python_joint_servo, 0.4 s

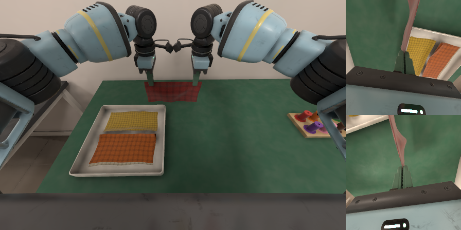R joints 125 16 -89 66 94 -95 -39, 615 -96 179, 1 1 -100, 100 -2 1, 2. L joints 125 14 -89 62 95 -95 -43, 621 94 175, -1 0 -100, -100 2 1, 2. Torso joints 385. Base. Head 0 52. Camera 197 -1 481, 62 0 -79, 0 -100 0
right.servo_j([2.185, 0.272, -1.548, 1.144, 1.646, -1.653, -0.673])
right.gripper.move(0.002)
left.servo_j([2.183, 0.240, -1.561, 1.075, 1.656, -1.664, -0.752])
left.gripper.move(0.002)
torso.move(0.385)
base.move(0.000, 0.000, 0.000)
head.move(0.000, 0.906)

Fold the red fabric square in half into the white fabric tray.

right.gripper.move(0.001)
base.move(-0.011, 0.067, 0.002)
